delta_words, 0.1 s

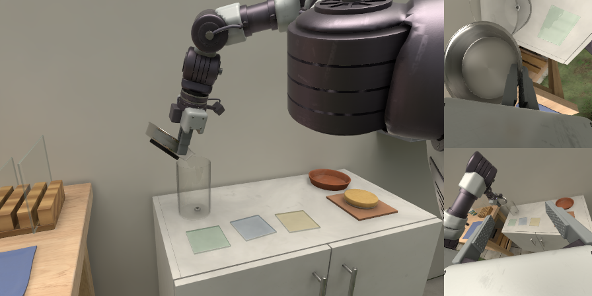R 464 -43 466, -64 27 72, 76 17 62, 104. L -103 248 696, -26 95 15, 34 24 -91, 5. Camera 1270, 0 31 95, 100 -1 0

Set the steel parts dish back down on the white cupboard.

R left 1 tipaway 0 L right 27 up 6 away 10 tipaway 6 tipright 8 close 5
